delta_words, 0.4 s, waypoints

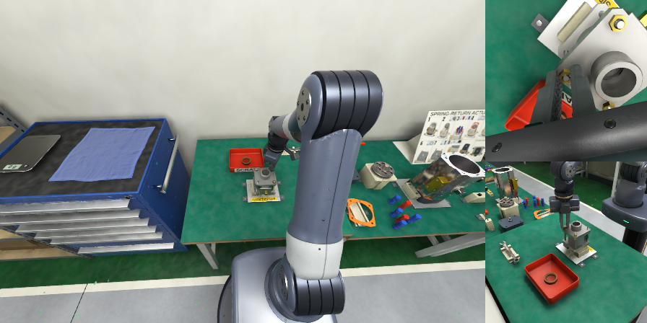R 129 611 481, 0 100 0, -48 0 -88, 13. Base. Head -3 50. Camera 753, 0 77 64, 100 0 0

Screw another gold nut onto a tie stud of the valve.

R right 0 cw 43 open 15 B500500500 E500500
